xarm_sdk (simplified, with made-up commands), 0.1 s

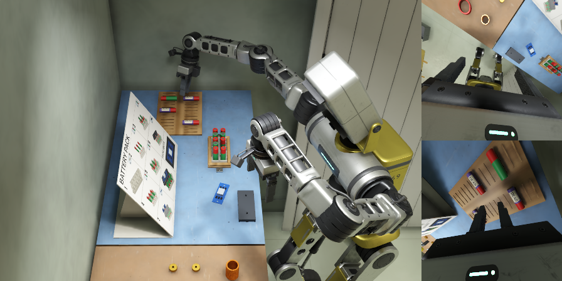R 317 -707 88, 25 18 -95, -66 -69 -30, 27. L 341 23 335, 0 0 -100, 0 -100 0, 110. Base. Camera 831 918 1484, -26 -67 -70, -93 36 0
right.set_servo_cartesian([317.0, -706.8, 88.1, -162.6, -3.1, -44.5])
right.set_gripper_position(208)
left.set_servo_cartesian([341.1, 23.0, 334.5, 179.9, 0.0, 0.1])
left.set_gripper_position(850)
base.move(0.0, 0.0, 0.0)

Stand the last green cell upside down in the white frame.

right.set_servo_cartesian([321.8, -726.3, 80.2, -167.0, -9.2, -38.0])
left.set_servo_cartesian([340.8, 23.0, 334.7, 179.9, 0.0, 0.1])
